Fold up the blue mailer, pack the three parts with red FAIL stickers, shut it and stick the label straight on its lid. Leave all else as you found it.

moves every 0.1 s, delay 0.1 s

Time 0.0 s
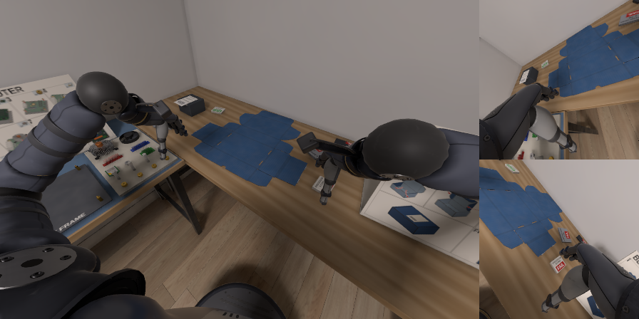C544 R553582313500600500528500596096t515488623i521606624m504606625r487607622l472604602e623546266 L450580348500600500472500404096t515512623i521394624m504394625r487393622l472396602e380573295 E516545

hold
R500498500 L500498500
R500493500e500493500 L500493500e500493500
R500487500e500486500 L500487500e500486499
R500481500e500480500 L500480500e499479499
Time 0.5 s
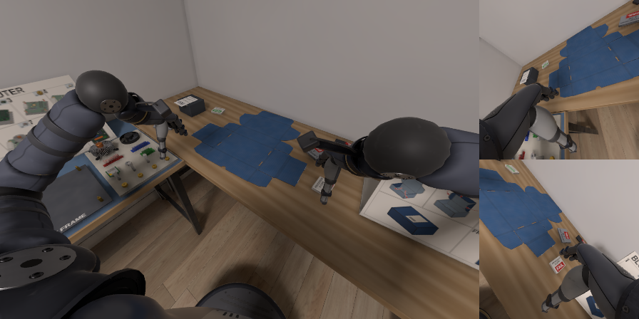C544 R553582313500600500528500596096t515488623i521606624m504606625r487607622l472604602e623545266 L450580348500600500472500404096t515512623i521394624m504394625r487393622l472396602e380573295 E516545

R500476499e500478500 L500476499e501478501
R500471499e500475500 L500471499e502477504
R500475500e500477500 L500475500e501479502
R500478500e500478500 L500478500e501479501
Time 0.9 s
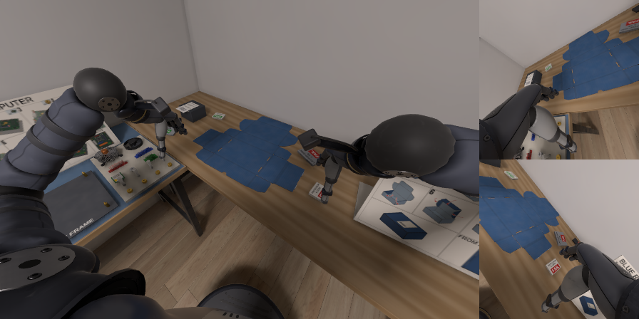C544 R553580313500600500528500596096t515488623i521606624m504606625r487607622l472604602e623546266 L450578348500600500472500404096t515512623i521394624m504394625r487393622l472396602e381574296 E516545

R500479500e500479500 L500479500e500479500
R500480500e500480500 L500480500e499479499
R500481500e500481500 L500481500e499480499
R500480500e500480500 L500480500e500480500
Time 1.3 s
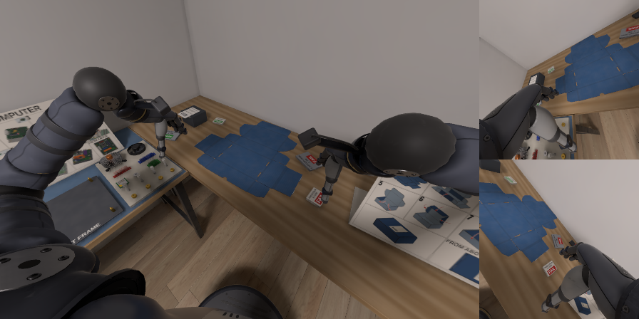C544 R553580313500600500528500596096t515488623i521606624m504606625r487607622l472604602e623546266 L450578348500600500472500404096t515512623i521394624m504394625r487393622l472396602e381574296 E516545

R500480500e500480500 L500480500e500480500
R500481500e500481500 L500481500e500480499
R500479500e500479500 L500479500e500479500
R500478500e500478500 L500478500e500479500
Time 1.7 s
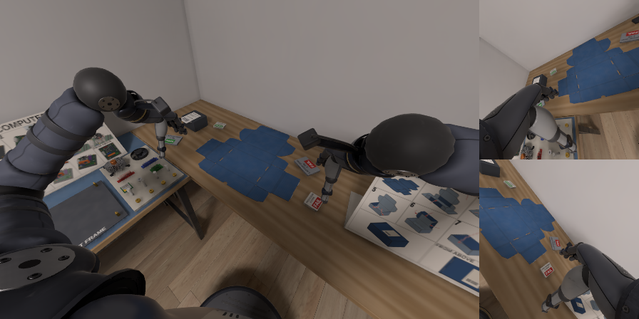C544 R553580313500600500528500596096t515488623i521606624m504606625r487607622l472604602e623545266 L450579348500600500472500404096t515512623i521394624m504394625r487393622l472396602e381573296 E516545

R500481500e500480500 L500481500e499479499
R500486500e501483500 L500486500e498481497
R500492500e501489500 L500492500e498487497
hold
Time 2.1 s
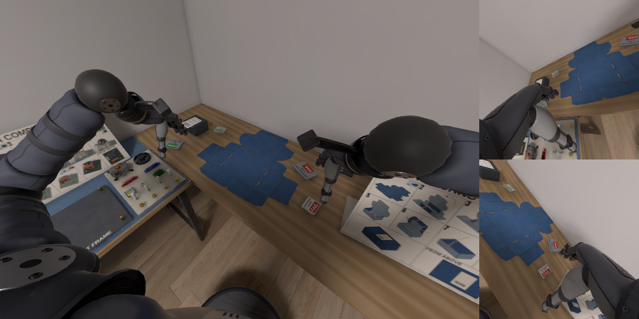C544 R553582313500600500528500596096t515488623i521606624m504606625r487607622l472604602e623545266 L449580348500600500472500404096t515512623i521394624m504394625r487393622l472396602e380573295 E516545

hold
hold
hold
hold
Rm500499500 L500499499
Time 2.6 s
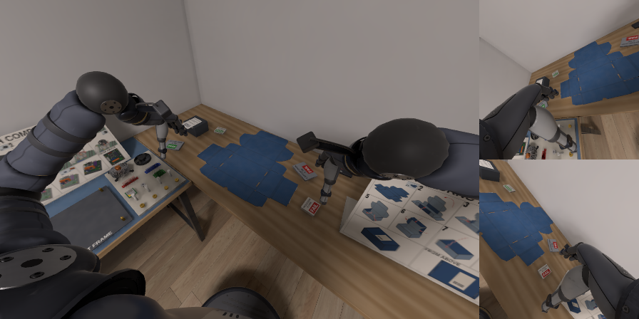C544 R553582313500600500528500596096t515488623i521606624m504606625r487607622l472604602e623545266 L449580348500600500472500404096t515512623i521394624m504394625r487393622l472396602e380573295 E516545

Ri498500500m500485500r500492501l500499501
Ri496500500m500453485r500462496l502480507
Ri495500500m501445465r502437471l505448498
Rm502457453r502446450l507437471
Ri498500500m502481464r502472451l505458452
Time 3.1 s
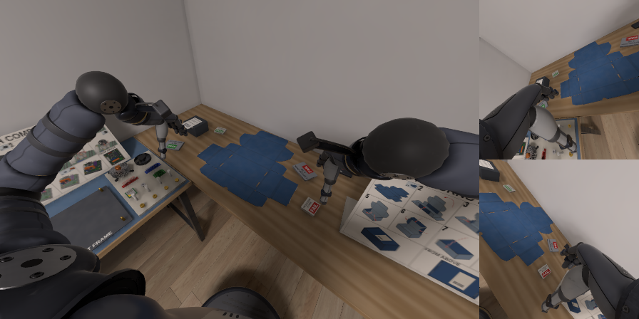C544 R553582313500600500528500596077t515488623i517605624m505554602r488554607l475567607e623545266 L449580348500600500472500404096t515512623i521394624m504394625r487393622l472396602e380573295 E516545

Rr501495472
Rm501499494l500500482
Rm500500498r500501497
Rr500500498l501500498 B500500502
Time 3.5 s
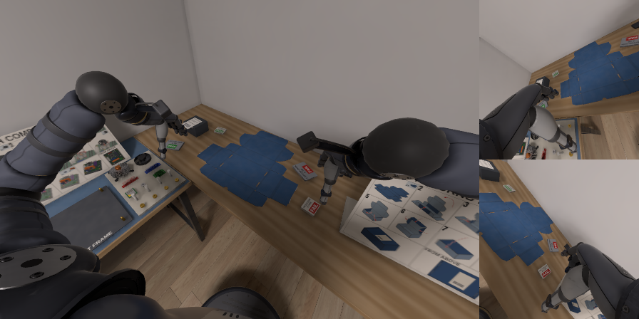C544 R553582313500600500528500596072t515488623i516605624m506544575r490540568l478539561e623545266 L449580348500600500472500404096t515512623i521394624m504394625r487393622l472396602e380573295 E516545

B500500508
B500500517
B500500526
B500500535
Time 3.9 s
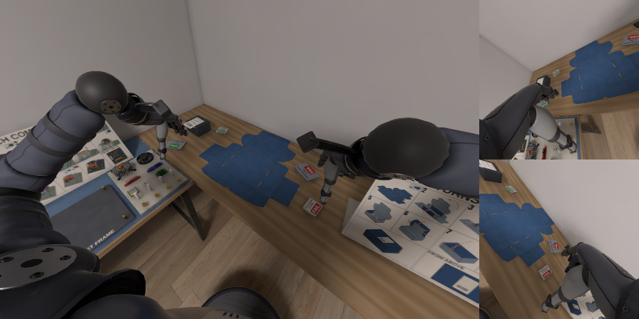C544 R553582313500600500528500596072t515488623i516605624m506544575r490540566l479539560e622545267 L449580348500600500472500404096t515512623i521394624m504394625r487393622l472396602e379573293 E516545

B500500543
R499500500 L499500500 B500500551
B500500557
L499500499 B500500563
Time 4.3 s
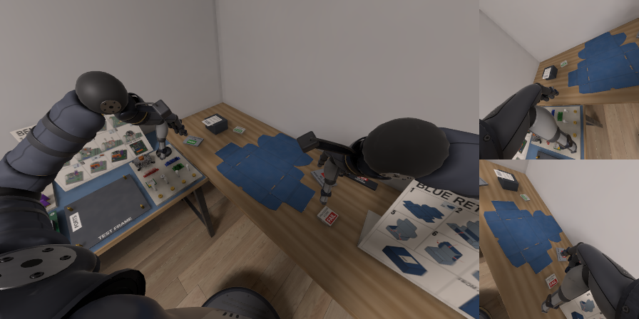C544 R553582313500600500528500596072t515488623i516605624m506544575r490540566l479539560e622545269 L449580348500600500472500404096t515512623i521394624m504394625r487393622l472396602e378573292 E516545

B500500569
R499499500 L499499499 B500500574
B500500578
B500500581
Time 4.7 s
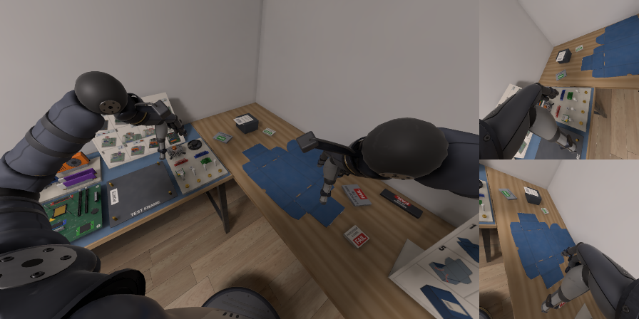C544 R553582313500600500528500596072t515488623i516605624m506544575r490540566l479539560e621545270 L449580348500600500472500404096t515512623i521394624m504394625r487393622l472396602e377573291 E516545

B500500583
B500500584
B500500584
B500500583
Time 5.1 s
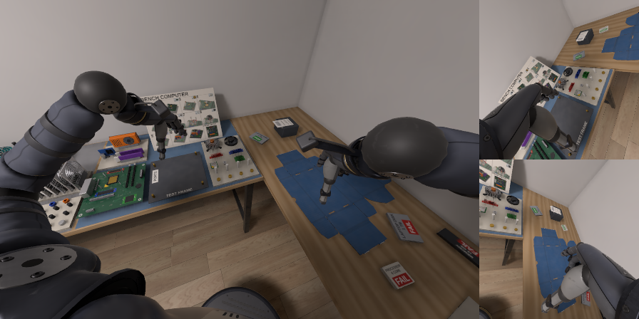C544 R553582313500600500528500596072t515488623i516605624m506544575r490540566l479539560e621545270 L449580348500600500472500404096t515512623i521394624m504394625r487393622l472396602e377573290 E516545

B500500581
B500500578
L500500500 B500500574
B500500570
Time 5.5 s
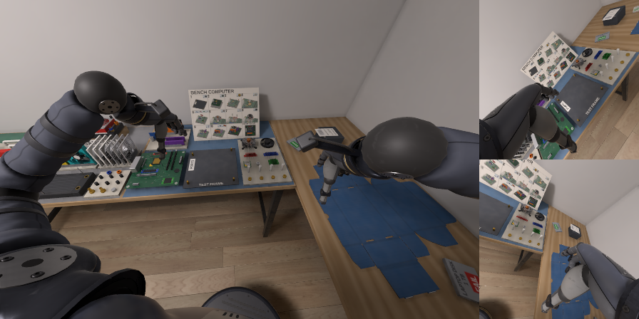C544 R553582313500600500528500596072t515488623i516605624m506544575r490540566l479539560e623545266 L449580348500600500472500404096t515512623i521394624m504394625r487393622l472396602e380573294 E516545

B500500564
B500500558
B500500551
R501500499 B500500544
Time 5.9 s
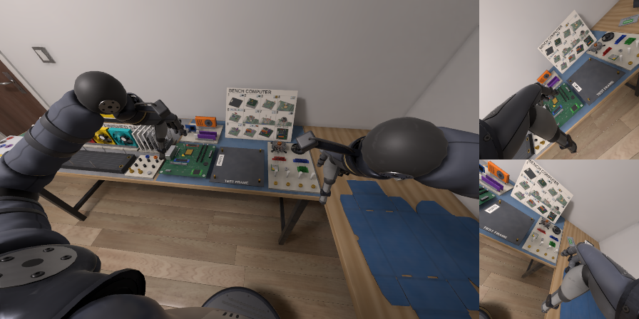C544 R553582313500600500528500596072t515488623i516605624m506544575r490540566l479539560e622545268 L449580348500600500472500404096t515512623i521394624m504394625r487393622l472396602e378573292 E516545

L501500500 B500500535
L502500500 B500500527
B500500518
B500500509
